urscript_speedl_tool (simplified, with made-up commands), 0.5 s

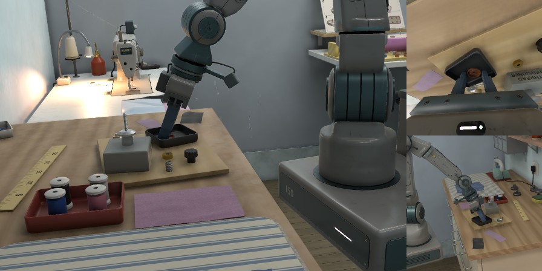R -89 279 940, -38 92 3, -6 0 -100, 36. Camera 310, -1 30 96, 100 5 0

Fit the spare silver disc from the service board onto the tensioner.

speedl(in_tool([-0.027, 0.003, -0.050, -0.13, 0.00, -0.33]), a=5)
rq_move(171)
